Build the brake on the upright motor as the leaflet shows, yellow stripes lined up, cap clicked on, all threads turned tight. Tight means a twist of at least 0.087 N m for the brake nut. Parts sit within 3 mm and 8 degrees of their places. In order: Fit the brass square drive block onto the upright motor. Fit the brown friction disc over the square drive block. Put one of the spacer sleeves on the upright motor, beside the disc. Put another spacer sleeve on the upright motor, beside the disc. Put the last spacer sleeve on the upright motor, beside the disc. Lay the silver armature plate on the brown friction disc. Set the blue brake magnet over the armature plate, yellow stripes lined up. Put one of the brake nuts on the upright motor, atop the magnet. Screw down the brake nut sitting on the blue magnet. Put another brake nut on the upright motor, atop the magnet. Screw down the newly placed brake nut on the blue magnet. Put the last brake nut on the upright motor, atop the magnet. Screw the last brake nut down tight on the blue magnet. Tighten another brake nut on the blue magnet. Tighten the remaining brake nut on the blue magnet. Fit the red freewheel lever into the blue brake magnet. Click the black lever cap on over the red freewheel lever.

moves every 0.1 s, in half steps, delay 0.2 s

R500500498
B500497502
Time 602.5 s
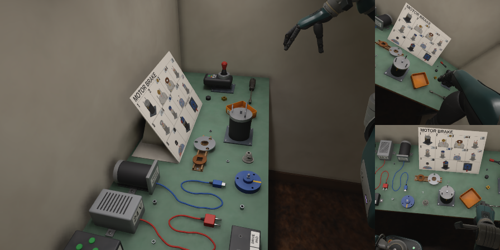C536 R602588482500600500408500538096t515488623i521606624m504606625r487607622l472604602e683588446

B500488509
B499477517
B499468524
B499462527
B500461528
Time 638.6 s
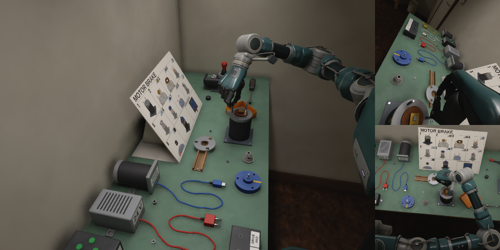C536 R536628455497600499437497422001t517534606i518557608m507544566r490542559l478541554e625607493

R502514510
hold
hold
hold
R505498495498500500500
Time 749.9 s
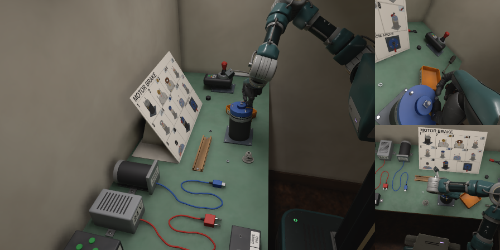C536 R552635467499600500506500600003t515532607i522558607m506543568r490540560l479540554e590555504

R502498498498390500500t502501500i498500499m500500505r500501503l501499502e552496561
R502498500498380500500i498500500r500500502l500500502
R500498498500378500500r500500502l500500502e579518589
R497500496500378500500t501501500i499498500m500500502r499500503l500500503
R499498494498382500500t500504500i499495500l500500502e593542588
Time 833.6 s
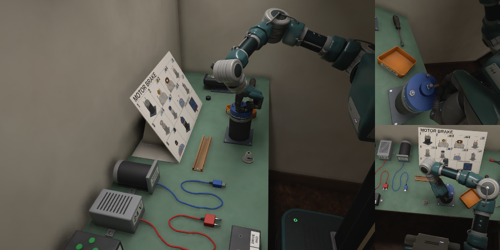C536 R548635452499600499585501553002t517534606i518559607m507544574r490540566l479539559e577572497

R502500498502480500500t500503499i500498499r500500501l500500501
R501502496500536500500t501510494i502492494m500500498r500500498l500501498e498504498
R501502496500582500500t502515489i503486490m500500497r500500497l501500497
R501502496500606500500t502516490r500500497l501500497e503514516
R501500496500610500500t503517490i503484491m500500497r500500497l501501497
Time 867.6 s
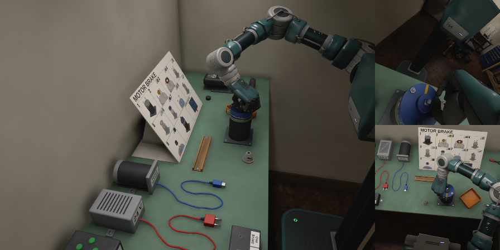C536 R547635451500600500585500448000t517536607i520556608m506543567r490540559l479539554e584573509

R504502497500416500500t500497500i499503500l500500501e466502449
R504500497500394500500
R504500499500390500500e469500444
R504498501500390500500t501500500i499501500m500500502r500500501l501500501
R504498499502390500500t501503500i500497500m500500505r500501505l500500504e483490458
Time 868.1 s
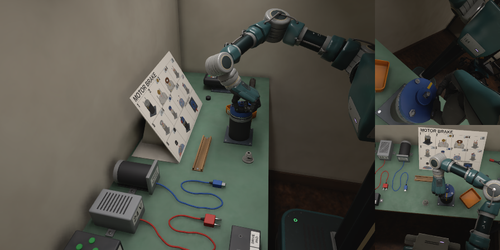C536 R547635451500600499599500488002t516534606i519559608m506543569r490540561l479539555e580574504

R502498500502394500500t501505500i500495500
R502498500502402500500e497486482
R502500500502436500500t500501500i500499500
R502500498502480500500t500503497i501495497m500501499r500500499
R502502498500536500500t500504497m500501498r500500498l500500498
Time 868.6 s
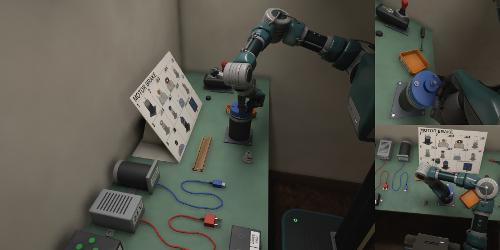C536 R548635452500600499562501578000t518535607i518557609m506543574r490541566l479539559e577571496

R501502496500582500500t500505497i501494497m500500497r500500497e499510506
R499500496500604500500t501506497m500500497l500500497
R499500496500610500500i501494497r500500498e509512529
R499500496500610500500t502507497m500500498r500500498
R499500496500608502500i502493496l501501499e524506549
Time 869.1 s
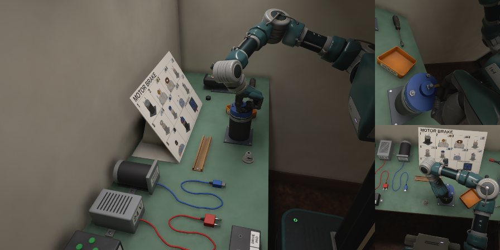C536 R548635452500600500589500545000t517535606i519556608m506543571r490541563l478539557e577572497

R499500496500606502500t502508496i502492496r499501498
R499500496500598500500t501506497i501494497m500500499r500501499l500500499e537498557
R500500498498564500500t500502499i500498499m500501500r500500501l500499500
R502500498500522500500t500499500i499501500m500500501l500499501
R502502498500464500500t500498500i499502500m500500501e484502478
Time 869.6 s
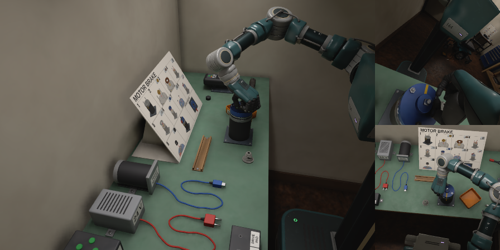C536 R547635451500600500589500453000t517536606i520556608m506543569r490541561l479540555e584573509

R502502498500418500500t500497500i499503500
R502500498500396500500e462504441
R504498497500392500500t500499500
R504498499500390500500t500501500e478494453
R504500499500390500500t501502500i500497500m500500505r500499504l500500503
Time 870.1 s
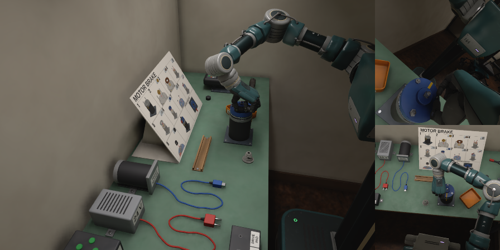C536 R547635451500600499600500498003t517533606i518559608m506544569r490541562l478539556e580574504

R504498499502394500500t501505500i501495500e491486471
R502498500502404500500i501495500
R502498500502436500500i500500499
R502500498500480500500t501503497i501495496m500500499r500501499
R502502498500536500500t500504497i501494496m500500497r500501498l501500498e498504498
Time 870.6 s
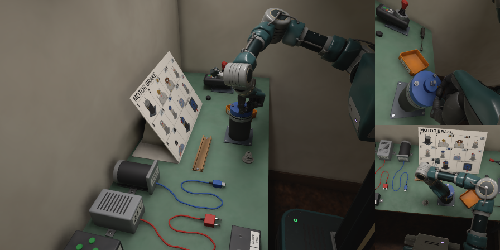C536 R548635452500600500563500578000t518535607i519557609m506543574r490540566l478539559e576571495

R501502496500582500500t500505497i501493497r500500497
R499500496500606500500t501506497m500500497r500500497l501500497e503512516
R499500496500610500500t502507497i501493497m500500497r500500497
R499500496500610502500t502507496m500500497r500500497l500500498e516508538
R499502496500608500500t502508496i502492496m500500497r499501498l500501498
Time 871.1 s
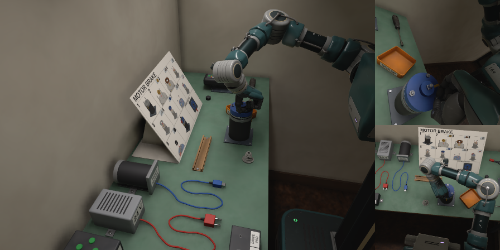C536 R548635452500600499593500536000t517535606i519556608m506544571r491540563l479539557e577573497

R499502496500606500500r499501498e533502557
R497502496500596500500t501507497i501494497r500501499
R500500498500560502500t500502499i499498499m500500501r501500500l500499500
Rt500499500i499501500r501499501l500499501
R500502498500504500500t500498500i499502500r500499501
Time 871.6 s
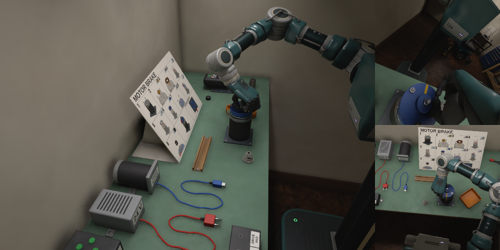C536 R547635451500600500586500449000t517535606i520556608m506544567r490541560l479540554e583574509

Rt500497500
R502500498t500496500i499503500
hold
Ri500502500
hold
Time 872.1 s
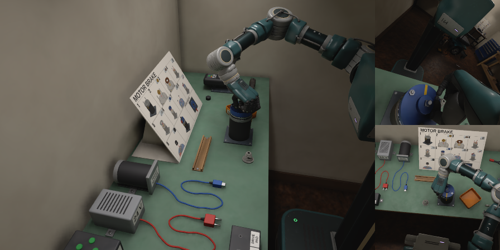C536 R547635451500600500584500445003t517533606i518558608m506544569r491540561l478539555e585574511

R502500498500478500500t501500500i500500499m500500506r500500505l500500504e489498483
R504500497500440500500t501503499i500497498m500500504r499500504l500500503
R504498497500410500500t501505498i501495497m500500499r499501500l500501500e465502445
R504498497500396500500t501506498i501495498m500500497r500500497l501501497e467498443
R504498499500392500500t500500501i500502501m500500502r500500502l501500501
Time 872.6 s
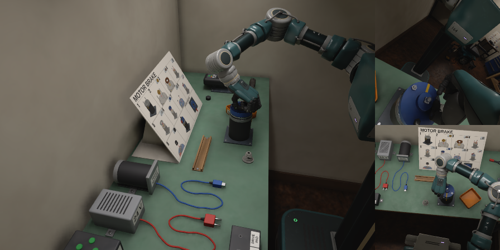C536 R547635451500600500595500470003t518533605i518559607m506543573r490540565l478539558e582574508

R502500500500392500500i499503502m500500502r500500502l500500502e481494456
R502500502502394500500t500503499i500497499m500500503l500499503
R502498500502396500500t501510495i502490495m500500498r500501498l500500499e494486477
R504498497502418500500t499501501i500499501m500500502r500500501l501499501
R504498497500456500500t500501500i500499500
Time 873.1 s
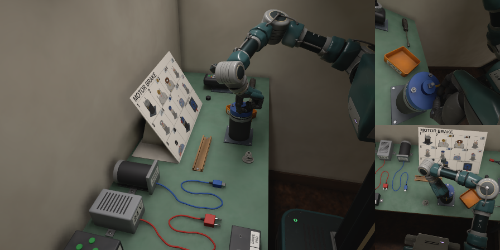C536 R548635452500600499579501561000t518535605i519558607m507543572r490540565l478539559e577573497

R502500498500508500500t501508496i501493496m499500500r500499500l501500500
R502500498500562500500t502515492i503487492m500500497r500500497l500500497e498508502
R499500496500596500500t502517490i503486491l501500497
R499500496500610500500i503485491m500500497r500500497l501500497e505512521
R499502496500612500500t502517489m500500497r500500497l501501498
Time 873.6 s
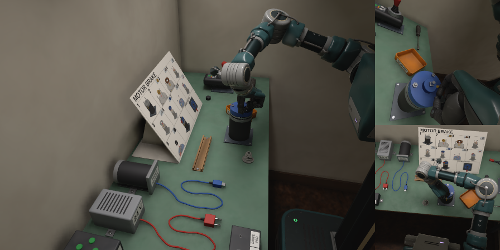C536 R548635452500600500579500562000t518536606i519557607m506543571r490540563l479539557e576572496

R499502496500610500500m500500497l500500498e521506545
R500502498500608500500i503484490m500500497r500500497l500500498
R500502498500606500500e536500559
R500502498500584500500t501509495i501492495r500500499
R502502498500546500500t501500500i501500500m500500501r500500501l500500501
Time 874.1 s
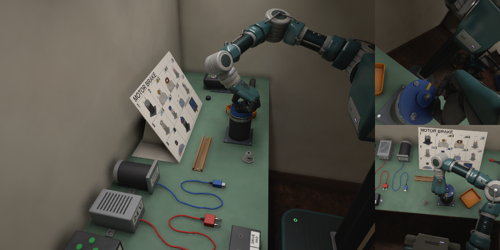C536 R547635451500600500595500470000t517536606i519557607m506543567r490540559l479539554e581574505

R502502498500494500500t500499500i500501500m500500502
R504502497500440500500t500498500i500502500e474504464
R504500497500404500500i500502500
R503498495500392500500e464500439
R504500497500392500500e473494446
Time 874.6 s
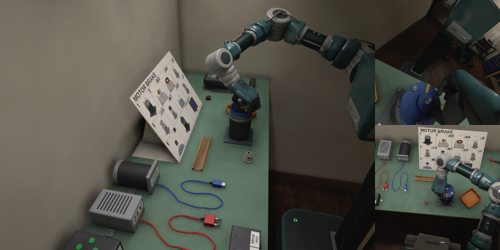C536 R547635452500600500595500469001t517535606i519558607m506543568r490540560l479539554e583574509

R504498499500392500500i499501500m500500503r500500502l500500502
R502498502500392500500t500505500i499496500m500500506r500500506l500500505e489490469
R502498502502396500500
R502498500502418500500i500495500
R504500497500456500500t501502498i501498499
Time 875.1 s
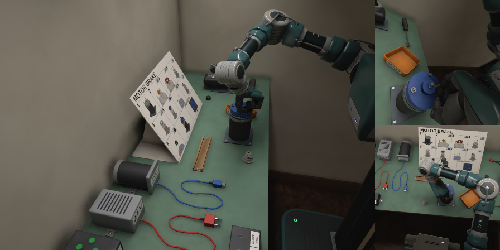C536 R548635452500600499579501562000t517536607i518558608m506543572r490540564l478539558e577573497

R504502497500508500500t501509494i502491495m500500498r500501498l501500498e500498498
R501502496500562500500t502515489i503486490m500500497r500500497e498504498
R501500496500596500500t502518488i503485489m500500497l501500497
R501500496500608500500t503518489i503484490m500500497r500500497l501500497e506516523
R501500496500610500500m500500497r500500497
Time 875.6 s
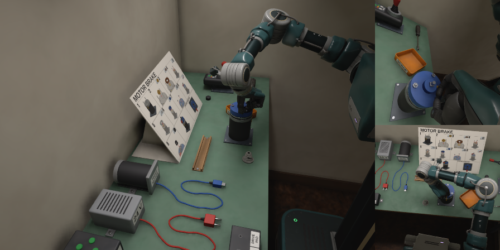C536 R548635452500600500579500561000t517536607i519556608m506543572r490540564l479539558e576572496

R499500494500608502500m500500497l500500498e521506545
R499500494500606502500m500500497r500500497l500500498
R499502496500604500500e535500557
R499502496500582500500t502510495i502492496m500500499r500500499
R499500496500544500500t499500500i500499500m500500502r500500502l500500501
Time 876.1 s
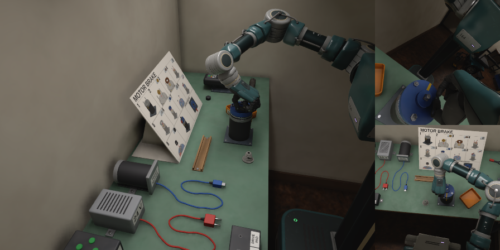C536 R547635451499600500595500469000t517536607i519556608m507543567r491540560l479539554e581574506

R502502498500492500500t500499500i500501500m500500502r500500502
R502502498500438500500t500498500i499502500e471502460
R504502497500404500500t500497500i499503500
R504500497500390500500e464500439
R504498501502388500500t500499500i500502500
